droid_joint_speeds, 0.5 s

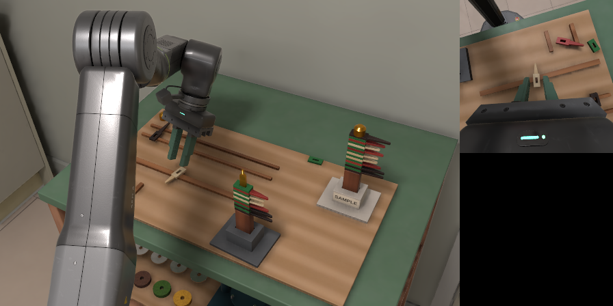R joints -12 60 54 15 90 31, 614 113 881, -44 17 -88, 38 93 0, 27. Torso joints 447. Base. Camera -165 -300 1655, 70 26 -66, 31 -95 -4

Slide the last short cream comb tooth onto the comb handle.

[0.00, 0.01, 0.00, 0.00, 0.00, 0.00, 0.75, 0.000, 0.000, 0.000, 0.000]
